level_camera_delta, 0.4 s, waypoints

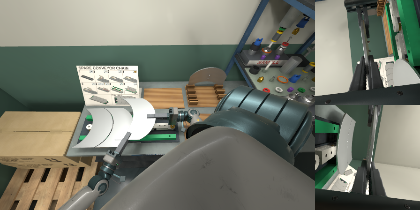R -49 688 405, -100 1 -2, -1 -100 1, 6. L -156 689 291, 41 0 91, 1 100 -1, 6. Base. Head -43 54. Camera 852, 0 81 58, 100 0 0

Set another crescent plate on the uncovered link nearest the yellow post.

R500499500500500501524 L500500500500500500494 B500500500
